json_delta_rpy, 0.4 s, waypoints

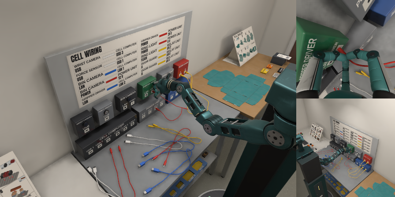R -31 -720 173, 0 -63 -78, -1 78 -63, 1, tips 0 -5 133, 9 5 137, -9 5 137. Base. Camera 810 1 976, -58 -54 -61, -69 72 1

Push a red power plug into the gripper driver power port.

{"arm": {"position": {"x": 2.4, "y": 14.7, "z": 10.2}, "rotation": {"roll": 0.0, "pitch": -0.1, "yaw": 0.1}, "grip": 0.17, "thumb": {"thumb_x": 0.0, "thumb_y": -14.8, "thumb_z": 4.0}, "index": {"index_x": 10.0, "index_y": 5.8, "index_z": -0.9}, "middle": {"middle_x": -9.1, "middle_y": 5.0, "middle_z": -1.2}}, "base": {"forward": 0.1, "left": 0.0, "turn_left": 0.1}}
